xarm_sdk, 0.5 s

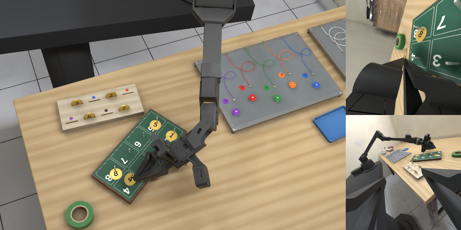R 311 -180 187, 28 94 -19, 95 -30 -10, 66. L 671 145 58, 30 -86 -41, -15 38 -91, 1. Camera 1064 86 960, -51 16 -84, 23 97 5
right.set_servo_cartesian([310.8, -180.2, 187.3, -152.8, -77.4, 45.9])
right.set_gripper_position(850)
left.set_servo_cartesian([671.3, 144.7, 57.9, -114.1, -0.7, -160.2])
left.set_gripper_position(12)

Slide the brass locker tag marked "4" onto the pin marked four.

right.set_servo_cartesian([310.7, -180.2, 187.4, -153.5, -77.3, 46.6])
left.set_servo_cartesian([673.7, 144.0, 54.7, -114.1, -0.6, -160.3])
left.set_gripper_position(0)
